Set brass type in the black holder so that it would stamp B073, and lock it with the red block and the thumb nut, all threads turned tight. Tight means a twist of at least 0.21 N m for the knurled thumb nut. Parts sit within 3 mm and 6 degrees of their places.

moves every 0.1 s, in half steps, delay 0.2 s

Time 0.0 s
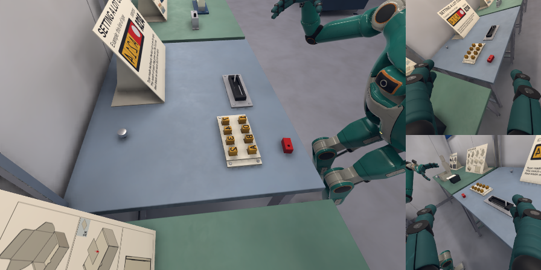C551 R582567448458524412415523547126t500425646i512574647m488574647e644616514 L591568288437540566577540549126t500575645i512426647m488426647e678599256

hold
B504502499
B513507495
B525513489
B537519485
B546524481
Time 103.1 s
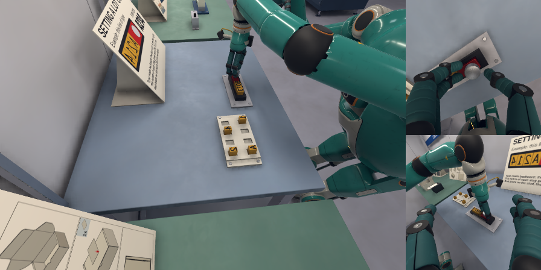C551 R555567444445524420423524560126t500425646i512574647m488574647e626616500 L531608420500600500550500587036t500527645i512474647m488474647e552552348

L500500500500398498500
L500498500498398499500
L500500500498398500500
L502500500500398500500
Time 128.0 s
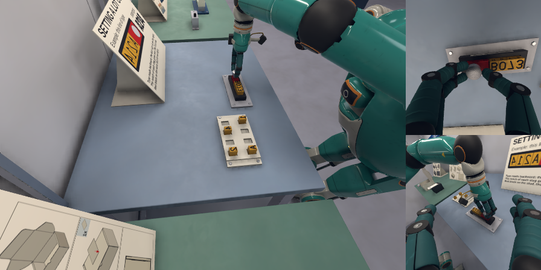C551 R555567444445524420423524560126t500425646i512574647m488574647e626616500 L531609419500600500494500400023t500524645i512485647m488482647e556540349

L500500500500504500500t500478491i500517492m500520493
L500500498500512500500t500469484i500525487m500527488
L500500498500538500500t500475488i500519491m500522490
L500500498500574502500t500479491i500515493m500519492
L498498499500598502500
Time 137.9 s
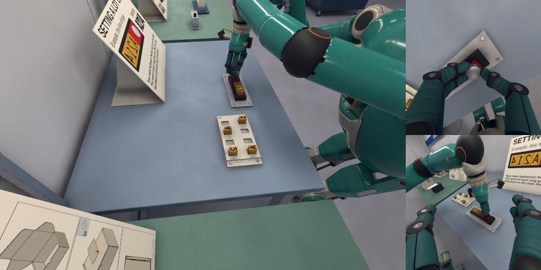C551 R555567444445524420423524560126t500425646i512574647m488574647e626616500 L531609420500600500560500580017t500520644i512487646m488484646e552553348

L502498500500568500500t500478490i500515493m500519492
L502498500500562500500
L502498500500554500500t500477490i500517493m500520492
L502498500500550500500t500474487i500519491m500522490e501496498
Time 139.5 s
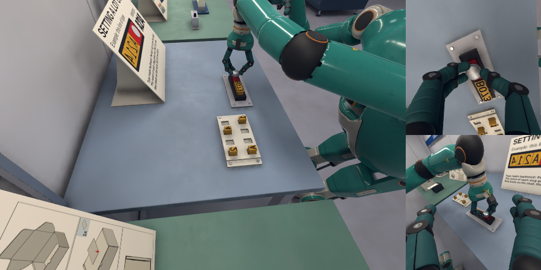C551 R555567444445524420423524560126t500425646i512574647m488574647e626616500 L531609420500600500594500466017t500519644i512487645m488484646e552555348

L502498500500542500500
L500498500500538500500
L500498498500524500500
L500498498
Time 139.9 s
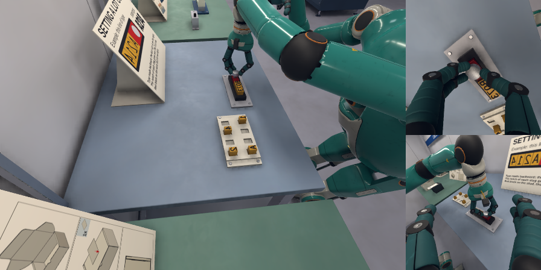C551 R555567444445524420423524560126t500425646i512574647m488574647e626616500 L531609420500600500582500443017t500519644i512487645m488484646e552555348

hold
hold
L500498498500520500500
L500498498502540500500
L500498498502544500500
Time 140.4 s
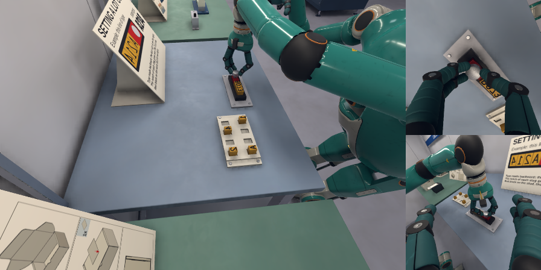C551 R555567444445524420423524560126t500425646i512574647m488574647e626616500 L531609420500600500579500438017t500519644i512487645m488484646e552555348

L500498498500538500500
L500498498500524500500
hold
hold
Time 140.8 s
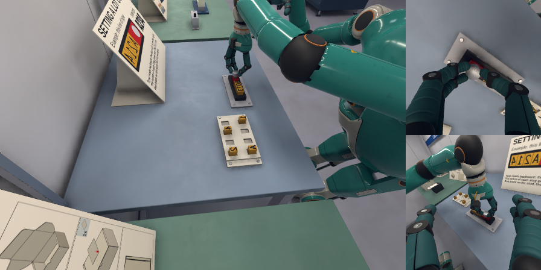C551 R555567444445524420423524560126t500425646i512574647m488574647e626616500 L531609420500600500558500419017t500519644i512487645m488484646e551556348

L500498500500516500500
L500498500500528502500
L500498498500530502500
L500500500500528500500
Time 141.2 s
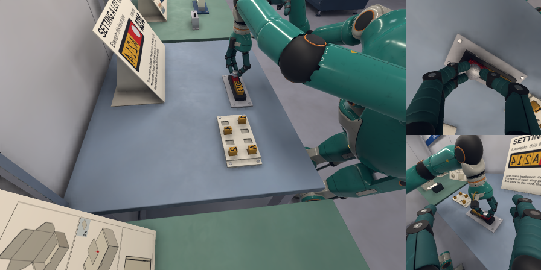C551 R555567444445524420423524560126t500425646i512574647m488574647e626616500 L531609420501600500553500415017t500519644i512487645m488484646e551556347

hold
L502502501500506500500t500476489i500525488m500525487
Lt500479489i500521490m500522489
L504508499500502500500t500478489i500522490
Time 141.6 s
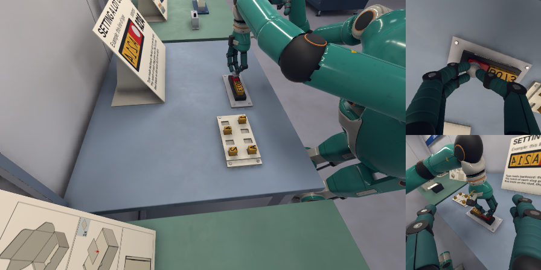C551 R555567444445524420423523560126t500425646i512574647m488574647e626616500 L531608420500600500537500407009t500513641i512487645m488487646e551556348

Lt500478488
Li500522489
hold
Lt500487494i500513494m500513493
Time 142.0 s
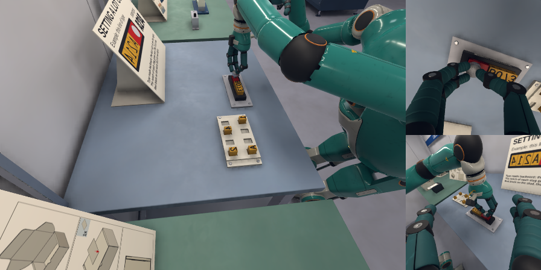C551 R555567444445524420423524560126t500425646i512574647m488574647e626616500 L531608420500600500537500407009t500512642i512487645m488487646e551556348

Lt500506501i500495499m500495499
Lt500519504i500483501m500483501
Lt500522504i500480501m500480501
Lt500524504m500483501
Lt500510501i500493500m500493500
Lt500501500
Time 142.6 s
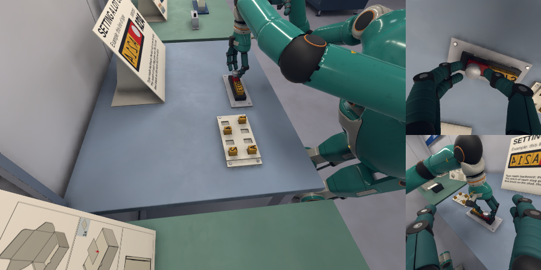C551 R555567444445524420423524560126t500425646i512574647m488574647e626616500 L532609419500600500536500407041t500530645i512471646m488471646e551556347

L500496500m500501500
L500488500
L500476500
L501460498t500499500
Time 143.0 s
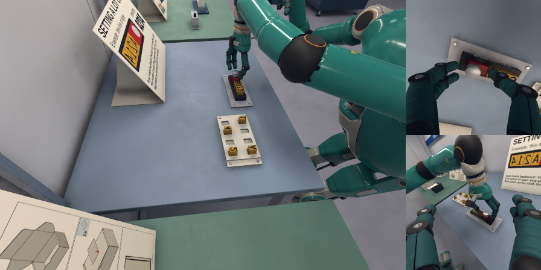C551 R555567444445524420423523560126t500425646i512574647m488574647e626616500 L532609419500600500536500407050t500534645i512467646m488467646e551556347

L502448493
L508438482
L512432468
L517428452
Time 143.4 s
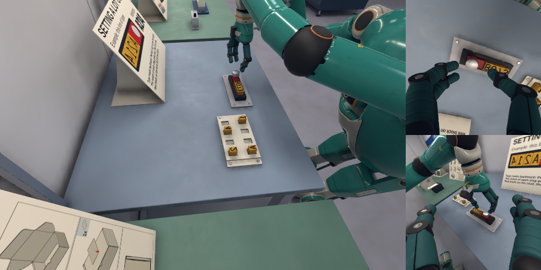C551 R555567444445524420423523560126t500425646i512574647m488574647e626616500 L532599418500600500536500407049t500533645i512467646m488468646e552552347

L520430443
L517444452
L510462468
L506482484e503482487
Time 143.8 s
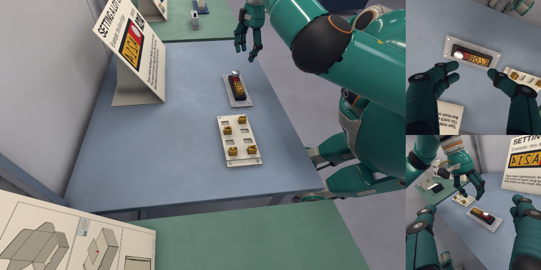C551 R555567444445524420423523559126t500425646i512574647m488574647e626616500 L536584408500600501536501407049t500533645i512467646m488468646e551544338

L503494495e503488495
hold
hold
hold
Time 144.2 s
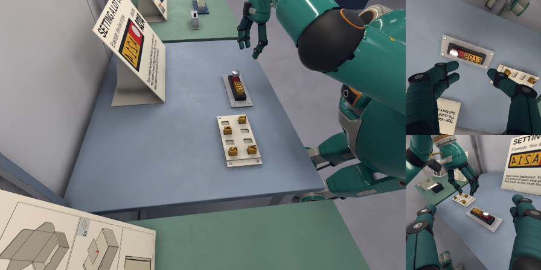C551 R555567444445524420423523560126t500425646i512574647m488574647e626616500 L537580405500600500536500407049t500533645i512467646m488468646e551540334

hold
hold
hold
hold
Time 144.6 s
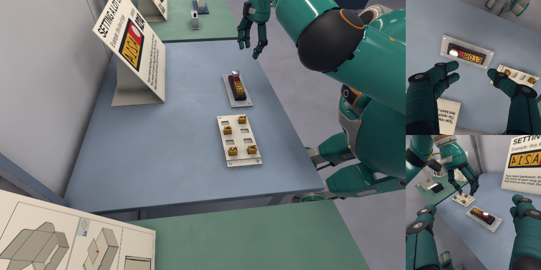C551 R555567444445524420423524560126t500425646i512574647m488574647e626616500 L537580405500600500536500407049t500533645i512467646m488468646e551540334

hold
hold
hold
hold
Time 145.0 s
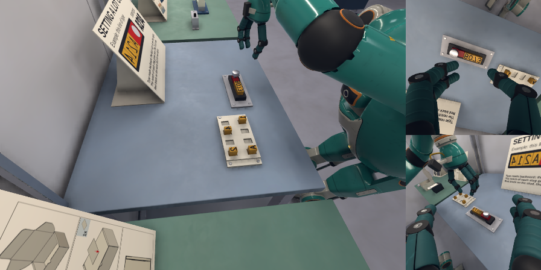C551 R555567444445524420423524560126t500425646i512574647m488574647e626616500 L537580405500600500536500407049t500533645i512467646m488468646e551540334

done
